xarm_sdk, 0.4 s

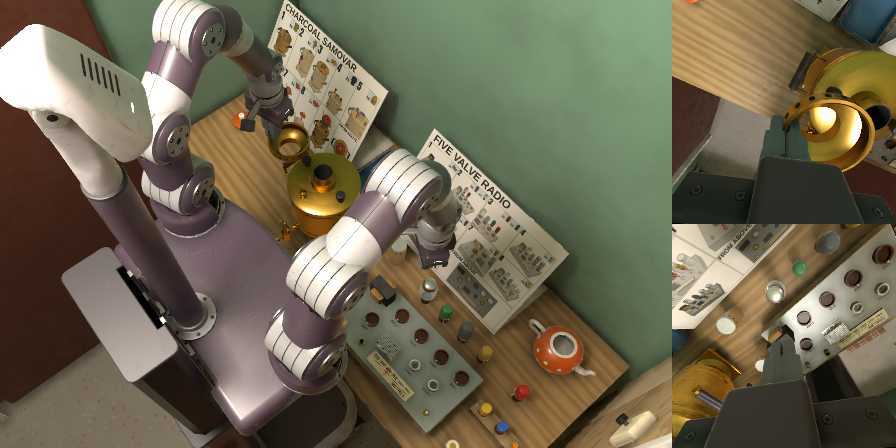R 398 -140 259, -1 0 -100, -50 -87 0, 1. L 324 296 329, 0 2 -100, 28 -96 -2, 5. Base. Camera -80 -465 1483, 28 37 -88, 78 -62 -2
right.set_servo_cartesian([398.4, -140.1, 258.5, 179.8, 0.5, -29.8])
right.set_gripper_position(10)
left.set_servo_cartesian([324.0, 295.7, 329.1, -179.0, -0.5, 16.5])
left.set_gripper_position(48)
base.move(0.0, 0.0, 0.0)

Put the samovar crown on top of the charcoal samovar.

right.set_servo_cartesian([398.3, -140.1, 258.6, 179.9, 0.5, -29.8])
right.set_gripper_position(50)
left.set_servo_cartesian([355.6, 223.3, 336.8, -179.8, -0.4, 2.4])
left.set_gripper_position(0)
base.move(0.0, -0.1, 0.0)
